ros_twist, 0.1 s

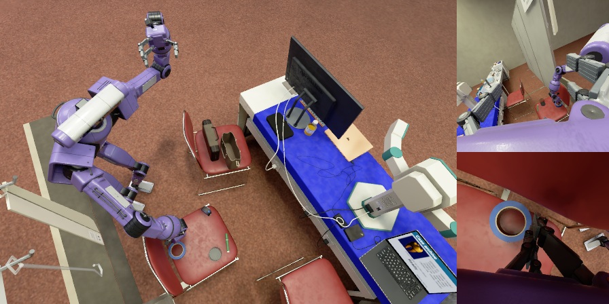R 516 -316 528, -20 -27 -94, -82 57 1, 0. L 325 313 1404, 46 -88 -7, -88 -45 -12, 128. Camera 771 -458 2215, -4 46 -89, 96 26 9

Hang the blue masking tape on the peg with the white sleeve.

right_twist: {linear: {x: 0.004, y: -0.017, z: 0.005}, angular: {x: 0.00, y: 0.00, z: 0.00}}
right_gripper: {position: 0.000}
left_twist: {linear: {x: 0.000, y: 0.000, z: 0.000}, angular: {x: 0.00, y: 0.00, z: 0.00}}
left_gripper: {position: 0.128}
